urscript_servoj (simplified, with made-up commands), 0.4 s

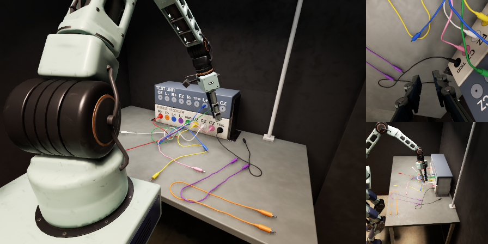R joints -12 36 -24 95 -4 41 58, 595 -134 168, 16 -30 -94, 88 47 0, 26. Torso joints 347. Base. Camera -157 -224 444, 88 28 -39, 31 -95 3
servoj([-0.2040, 0.6244, -0.4137, 1.6535, -0.0701, 0.7073, 1.0204])
rq_move(207)
set_torso([0.347])
set_base([0.000, 0.000, 0.0000])

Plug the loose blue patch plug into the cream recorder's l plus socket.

servoj([-0.3252, 0.8070, -0.5601, 1.5960, 0.0516, 0.8324, 1.5392])
set_base([0.000, 0.000, 0.0001])
